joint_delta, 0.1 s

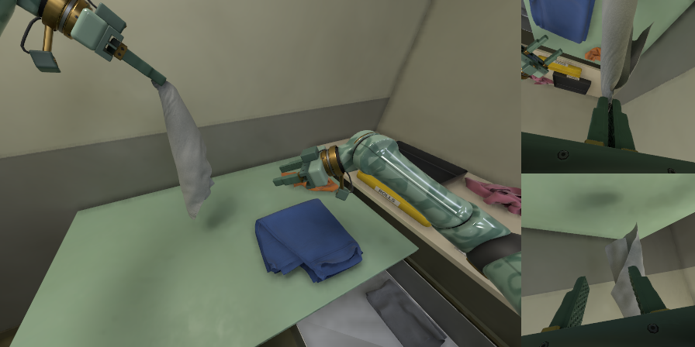R joints 52 48 -37 118 99 -70 10, 506 -120 1102, 42 74 -53, -87 49 0, 51. L joints 103 29 -47 67 134 -115 17, 592 146 1329, 30 -63 -71, 90 43 0, 3. Torso joints 347. Base. Head -8 38. Camera 148 -12 1396, 78 -11 -62, -14 -99 0

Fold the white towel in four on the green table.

R503509474489495529481500 L489503491499494517484501 T510 B500500500
